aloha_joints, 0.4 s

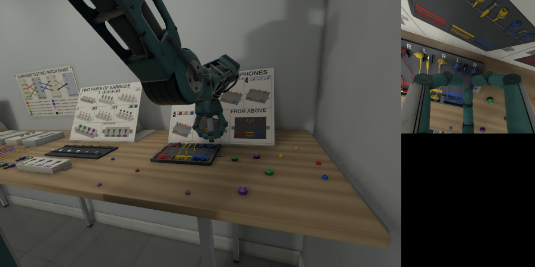R joints -48 34 67 40 -97 99, 357 407 41, 0 0 -100, 71 -71 0, 19, tips 0 -18 136, 15 9 136, -15 9 136. Torso joints 685. Base. Camera 195 -172 255, 20 93 -30, 97 -24 -10
[-0.830, 0.597, 1.161, 0.700, -1.686, 1.724, 0.13, 0.000, -0.018, 0.136, 0.015, 0.009, 0.136, -0.015, 0.009, 0.136, 0.685, 0.000, 0.000, 0.000]

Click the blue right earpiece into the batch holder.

[-0.827, 0.799, 0.698, 0.661, -1.747, 1.239, 0.13, 0.000, -0.018, 0.136, 0.015, 0.009, 0.136, -0.016, 0.009, 0.136, 0.685, 0.000, 0.000, 0.000]
